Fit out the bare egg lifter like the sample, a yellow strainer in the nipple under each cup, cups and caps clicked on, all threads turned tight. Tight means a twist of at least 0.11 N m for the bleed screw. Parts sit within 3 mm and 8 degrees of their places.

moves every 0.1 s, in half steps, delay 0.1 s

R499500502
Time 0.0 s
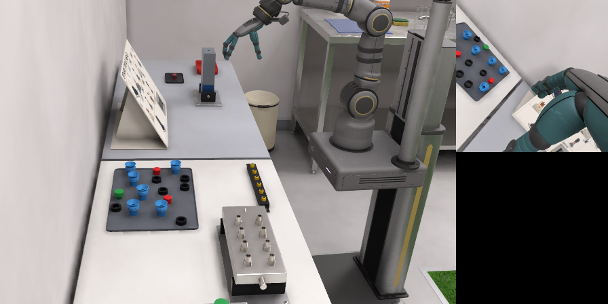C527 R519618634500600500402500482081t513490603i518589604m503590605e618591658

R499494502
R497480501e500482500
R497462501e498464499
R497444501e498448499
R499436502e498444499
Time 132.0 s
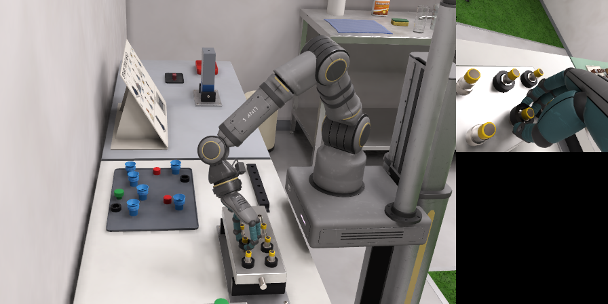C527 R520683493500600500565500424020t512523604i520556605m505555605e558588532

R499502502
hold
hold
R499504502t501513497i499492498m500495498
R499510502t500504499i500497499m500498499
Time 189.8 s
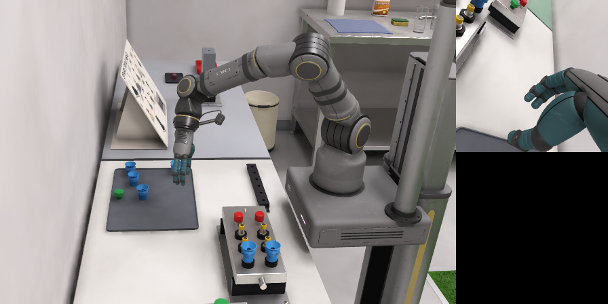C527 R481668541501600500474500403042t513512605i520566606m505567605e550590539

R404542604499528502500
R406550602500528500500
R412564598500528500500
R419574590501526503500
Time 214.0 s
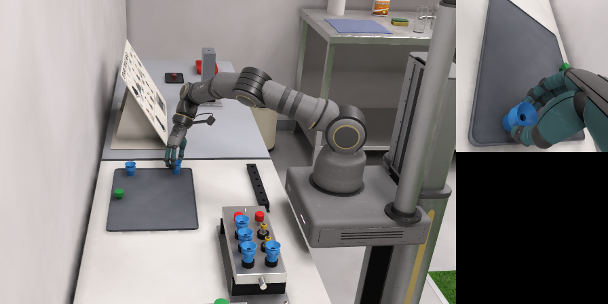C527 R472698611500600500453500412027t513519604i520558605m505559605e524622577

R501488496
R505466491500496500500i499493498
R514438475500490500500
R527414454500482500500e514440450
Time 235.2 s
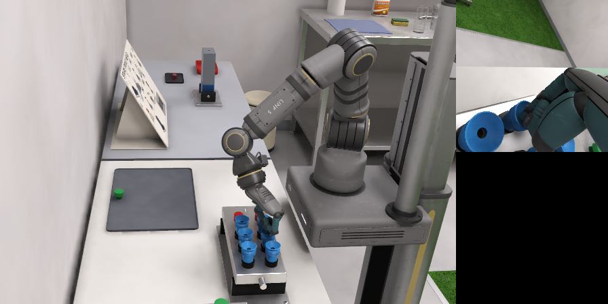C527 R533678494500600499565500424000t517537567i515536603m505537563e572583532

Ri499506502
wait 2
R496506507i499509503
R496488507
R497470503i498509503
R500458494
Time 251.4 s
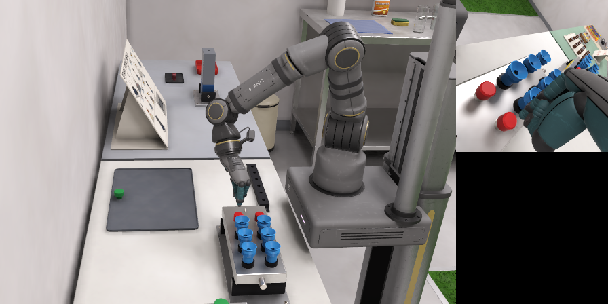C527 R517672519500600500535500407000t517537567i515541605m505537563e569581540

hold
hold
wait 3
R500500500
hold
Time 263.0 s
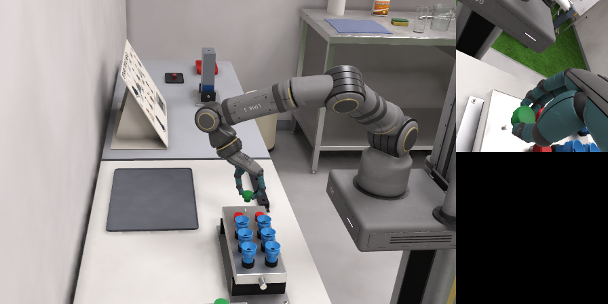C527 R523675534500600500593500464020t513522604i520554605m505555605e569603529

hold
hold
hold
R499500502
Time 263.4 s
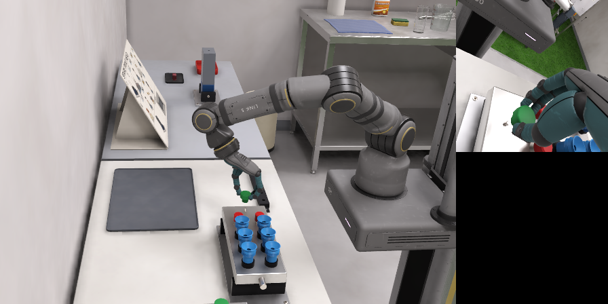C527 R522676534500600500593500464020t513522604i520554605m505555605e569603529

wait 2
R502512501
R504522501
R504526501
R501522503
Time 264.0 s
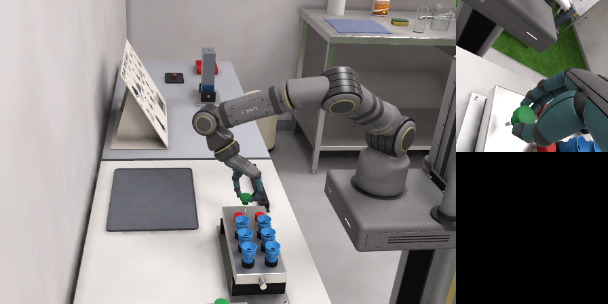C527 R522678534500600500593500464020t513522604i520554605m505555605e569603528

R499520502
R499518502
R499514502
hold
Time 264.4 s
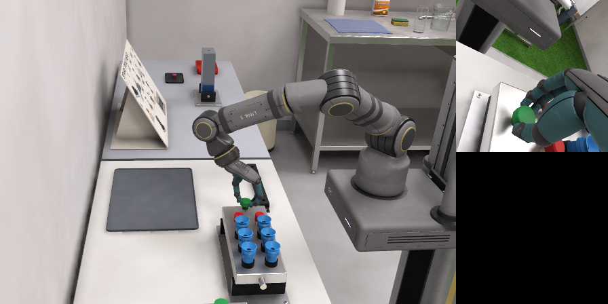C527 R522681534500600500593500464020t513522604i520554605m505555605e568605528

hold
hold
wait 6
Re498492514
Re497484524
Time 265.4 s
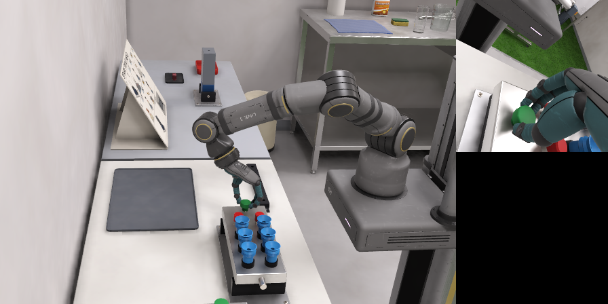C527 R522682534500600500593500464020t512522604i520554605m505555605e568605528

R499500504
R499502504
R499504502500524500500
R499504502500568500500
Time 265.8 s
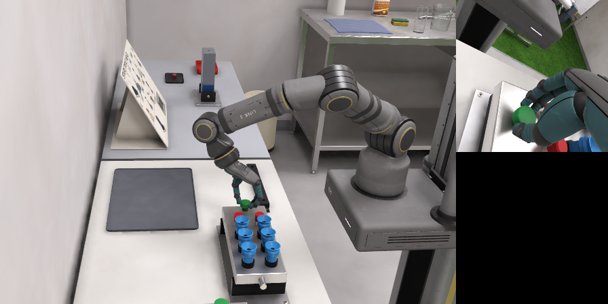C527 R522682534500600500593500464020t512522604i520554605m505555605e567603531

R499502502500612500500
R499502502500638500500
R499502502500646500500
R497502501500648500500
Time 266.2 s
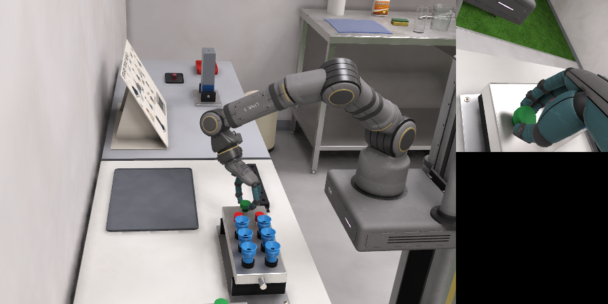C527 R522683534500600500566500425020t511522604i520554605m505555605e569599533

R497502501500648500500
R497502501498650499500
R497500501498650499500
R497502501498650499500
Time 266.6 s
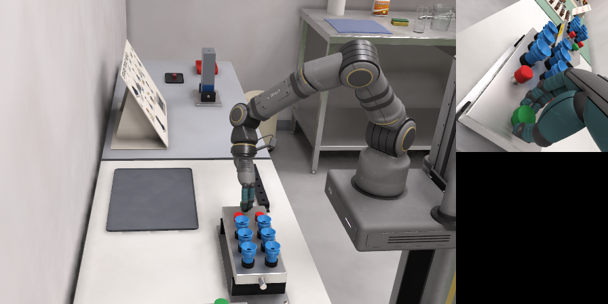C527 R522683533500600501489501401020t512522604i520554605m506555605e580589536

R496502501500648500500
R495502503500648500500
R495502503500646500500t502519494m499492498
R496502505500646500500
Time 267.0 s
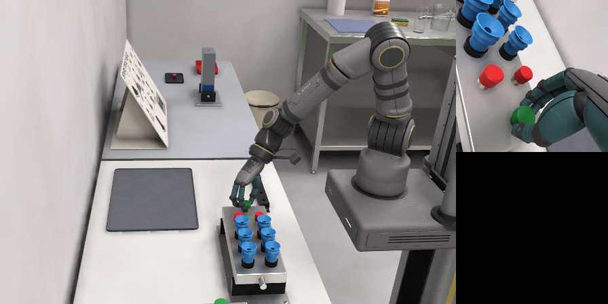C527 R522683533500600500418500442020t513521604i520553605m506554604e595580542

R498502506500648500500e528504465
R498500506500648500500
R496500505500648500500
R496500505500648500500
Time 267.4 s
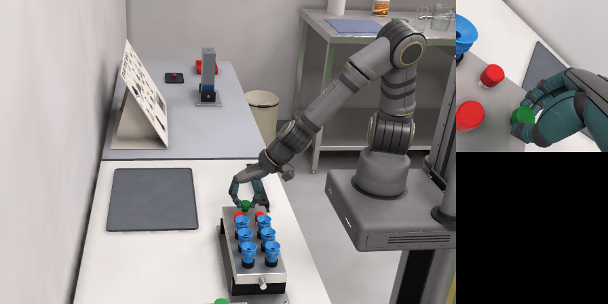C527 R522683534500600500402500521020t514521604i520553605m505553605e601579540

R499502504500648500500
R499502504500646500500t500521494i499493497m500495498
R499502502500646500500
R499502502500646500500
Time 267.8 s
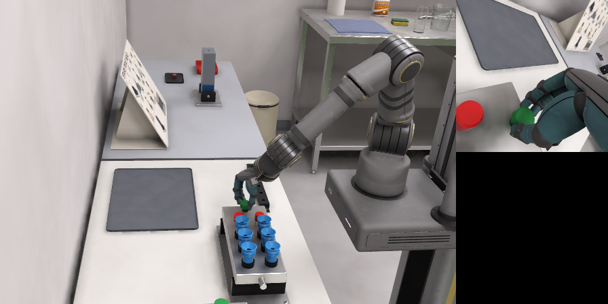C527 R522683534499600500450500587020t514520604i520552605m505553605e596586527

R499502502499648497500
R499502504499648497500
R499502504499622497500
R499502502500576500500
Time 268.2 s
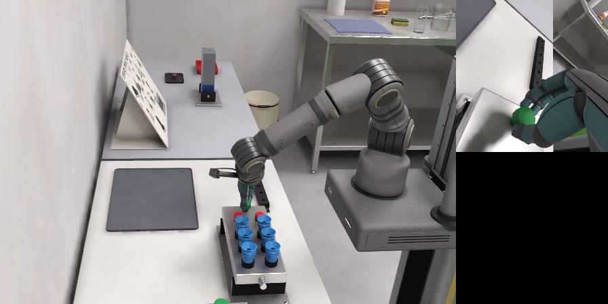C527 R522683534500600500531500595020t512521604i520552605m505554605e584597520

R499502502500534500500
hold
hold
hold
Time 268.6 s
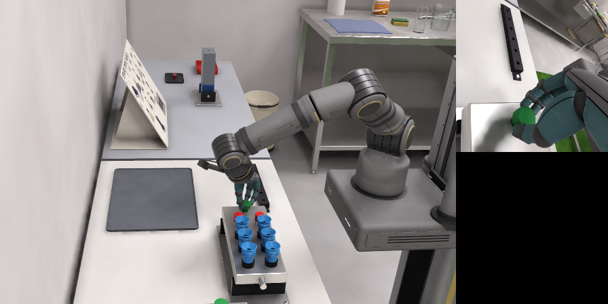C527 R522683534500600500561500579020t512521604i520553605m505554605e578602520

Rt502510498i499496499m500496499
Rt500501500i500499500m500499500
Rt500499500i500501500m500501500
Rt500499500i500502500m500502500
Rt500499500i500503500m500503500
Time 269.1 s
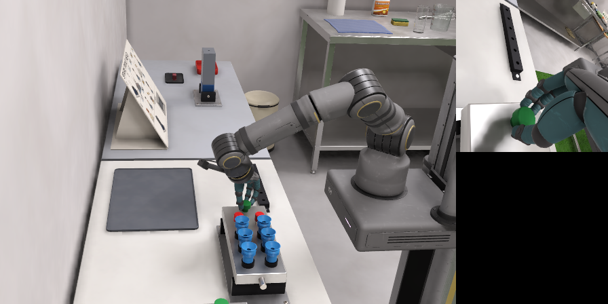C527 R522683534500600500561500579023t512519605i521554605m505555605e578602520

Rt500498500i500503500m500503500
Rt500496500i500506500m500506500
Rt501497500
Rt501499500
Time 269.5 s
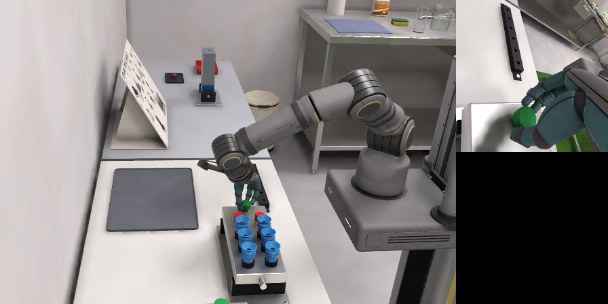C527 R522683534500600500561500579030t512516605i520558605m505560605e578602520

Rt501501500
R497498501500492500500i500501500
R497498501500478500500
R497498501500464500500
R499498502500454500500
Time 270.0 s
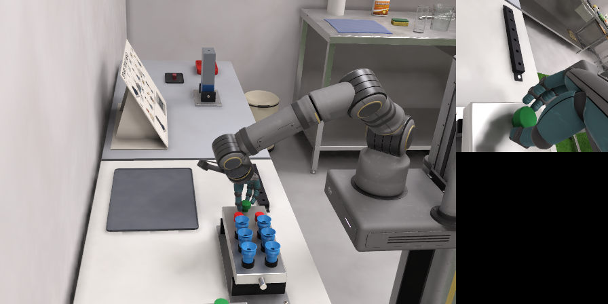C527 R522683534500600500557500582032t512517605i520561605m505562605e579601520

R499498502500452500500
R499498502500450500500
R499498502500434500500
R499498502500406500500
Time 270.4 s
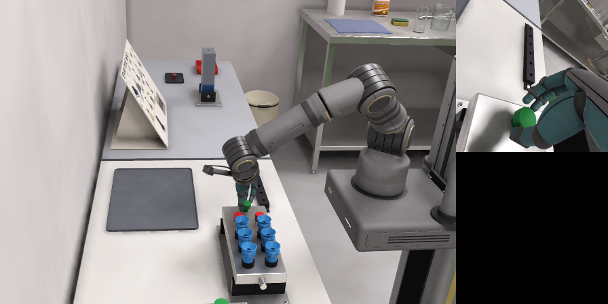C527 R522683534500600500534500594032t512517605i520561605m505562605e583598519

R500498500500378500500
R500498500500362500500
R500498500500354500500
R498500499500354500500
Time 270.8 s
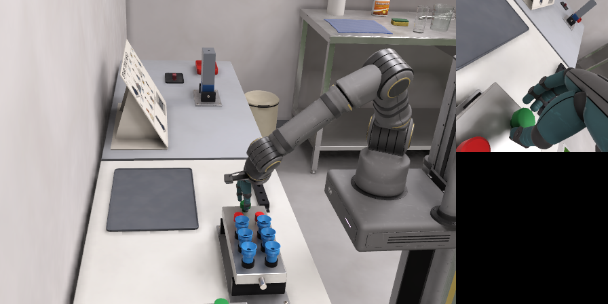C527 R521682534500600500475500597032t513517605i520561605m505562605e593589524

R501500498500354500500
R501502498500354500500
R503502497498354499500
R503502499498354499500t499502500
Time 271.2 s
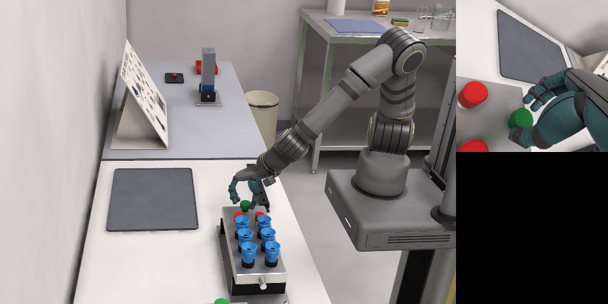C527 R521682534500600501411500546033t513516605i520561605m505562605e600581536

R503500499498354499500t500501500
R502498501500354500500
R503498503500354500500
R503500505500354500500
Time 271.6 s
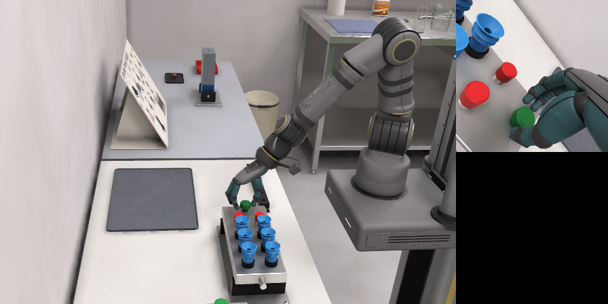C527 R522683533500600500406500466032t513517605i520561605m505562605e599579544

R500500506499354497500
R500500508499354497500
R498500508499354497500
R498502508499354497500
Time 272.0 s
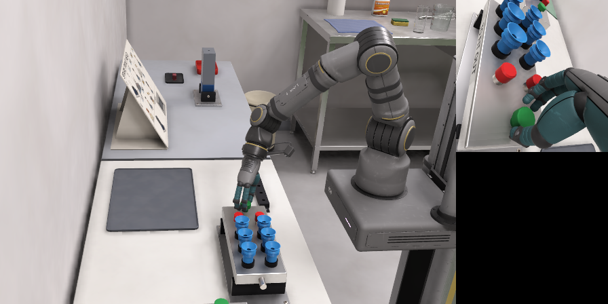C527 R522682533499600501462500407032t513517605i520561605m505562605e586585539

R500502506499354497500
R501500504499354497500
R501500504498354499500
R499500502500354500500
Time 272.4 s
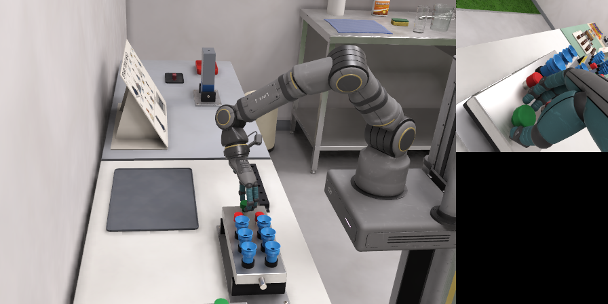C527 R522683534500600500544500410032t513517605i520561605m505562605e572595536

R497500501500380500500
R497498501501424498500
hold
hold
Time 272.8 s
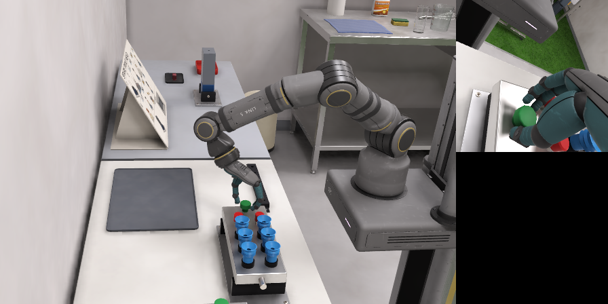C527 R522683534500600500592500460032t513517605i520561605m505562605e567602533

R500500500500498500500t500506500i500496501m501495500
hold
Ri499495500m500495500
Rt500505500i499493500m500494500
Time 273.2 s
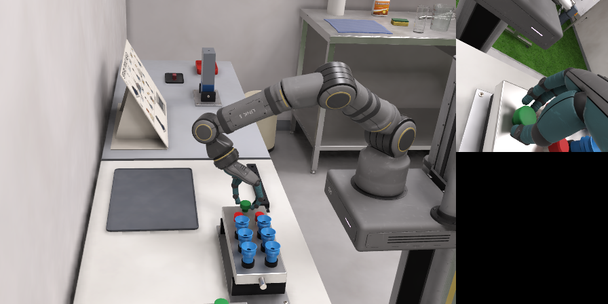C527 R522683534500600500593500464025t513521605i521559606m506559606e566603533

Rt500500499i500493500m500499500
Rt500502499i500499499m500498499
Rt501514496i499494498m500493497
Rt502526491i498489496m499488495
Ri498489496
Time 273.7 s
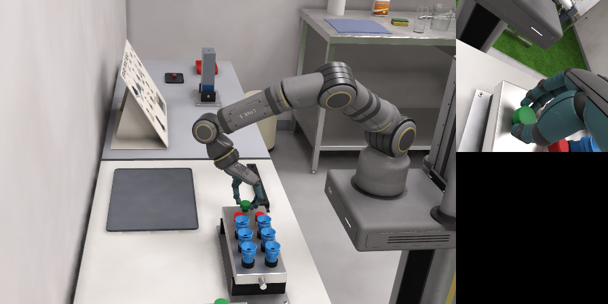C527 R522683534500600500593500464021t513522604i520555605m506557605e566603533

Ri498489496m499488495
R500498500500524500500
R500500500499570502500
R500500500499612502500e522466515
R500500500500636500500t502524491i498488496m500487495
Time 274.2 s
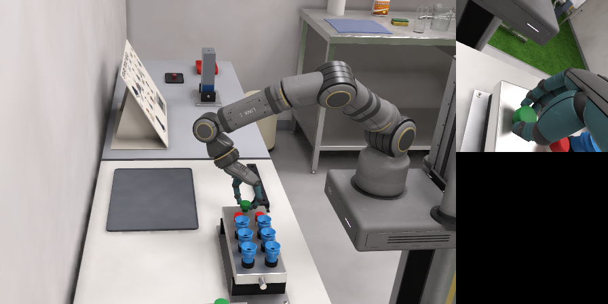C527 R522683534500600500588500453019t513524604i520554605m505556605e567602534

R498498499500644500500
R498498499498646499500t502527489i498486495m500486494
R498500499500646500500t503530487i498485495m499484494
R496500499498648499500t503532486i498484494m499484493
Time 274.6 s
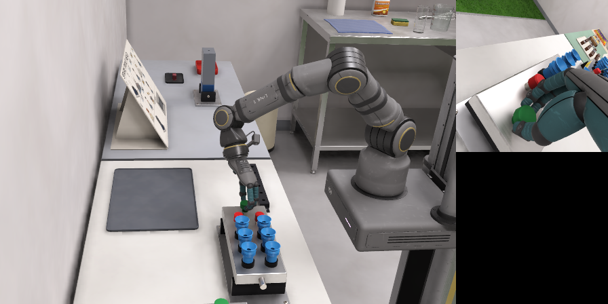C527 R523683534500600501529501404019t513524604i520554605m505556605e574593536

R496500501500648500500e593440519
R496498501500648500500
R496498501500646500500
R493498502500646500500
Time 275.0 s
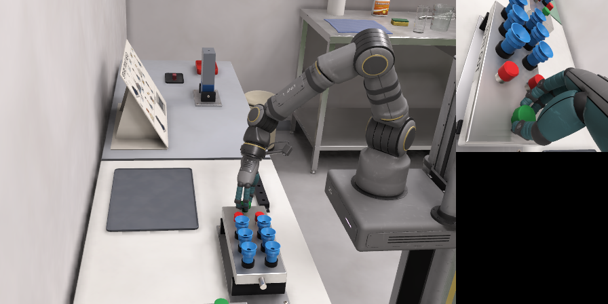C527 R522683533500600500449500414019t515523604i520554605m505555605e588583540

R493498502499646502500
R494500505500646500500
R496500505500646500500t500533485m500487494
R496500505501646498500
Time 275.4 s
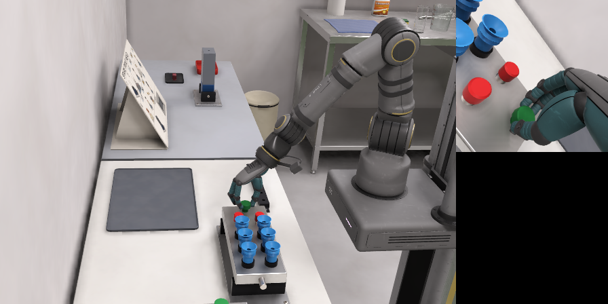C527 R522683533500600500402500480018t516522605i520553605m505554605e600578544

R496500505502646501500
R496500505502646501500
R496500505502648501500
R496500505500648500500
